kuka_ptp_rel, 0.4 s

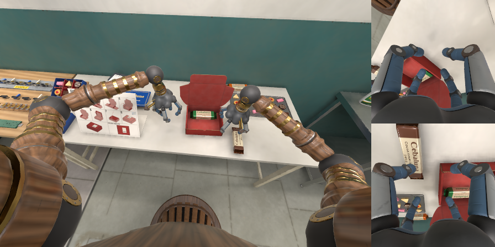R joints 59 55 -90 118 52 -100 7, 614 -227 981, 14 1 -99, 69 71 11, 119, tips 0 -70 179, 69 0 178, 0 69 178, -70 0 179. L joints 48 72 -94 108 76 -84 -29, 642 154 1005, 0 -14 -99, -3 99 -14, 70, tips 0 45 179, 45 0 179, 0 -44 179, -44 0 179. Torso joints 449. Base. Head 5 55. Camera 109 6 1683, 57 5 -82, 9 -100 0

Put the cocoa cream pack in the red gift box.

R: PTP_REL {A1 7.59, A2 1.27, A3 -6.17, A4 -2.23, A5 3.95, A6 2.44, A7 -4.51}
R: GRIP(119.3)
L: PTP_REL {A1 -0.02, A2 0.05, A3 0.08, A4 -0.06, A5 0.10, A6 -0.04, A7 -0.06}
SET_torso({t1 -1.0})
